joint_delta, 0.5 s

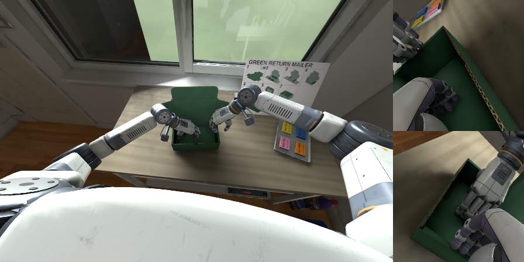R joints 68 31 -83 90 92 -64 -48, 494 -45 830, 3 -13 -99, -19 97 -14, 27, tips 15 24 124, 21 65 123, 4 66 124, -13 70 122, -28 73 109. L joints 28 40 -47 103 66 -63 -39, 460 120 757, 4 3 -100, -21 98 2, 70, tips 14 -8 125, 20 -97 124, 4 -88 124, -12 -91 121, -27 -92 108. Torso joints 678. Base. Head 10 57. Camera 110 12 1377, 54 9 -83, 17 -99 0

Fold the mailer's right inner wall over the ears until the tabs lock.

R500492491485487491501511t500500500i499514504m500510504r500500500l500500500 L503494492480496492495501t502503500i501507501m500498501r500500501l500500500 T497 B500500500 E501499
